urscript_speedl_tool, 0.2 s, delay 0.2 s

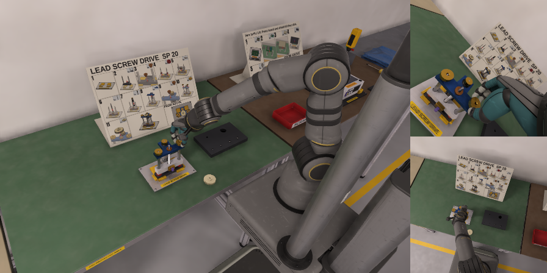R -29 653 702, 0 100 -1, -62 1 78, 17, tips 12 24 104, 20 54 105, 5 54 105. Base. Camera 788, 6 66 75, 100 -9 0

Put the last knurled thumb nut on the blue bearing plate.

speedl(in_tool([-0.001, 0.000, 0.000, 0.00, -0.01, 1.98]), a=5)
rq_move(247)
set_thumb([0.000, 0.000, 0.000])
set_index([0.000, 0.000, 0.000])
set_middle([0.000, 0.000, 0.000])
set_base([0.000, 0.000, 0.00])
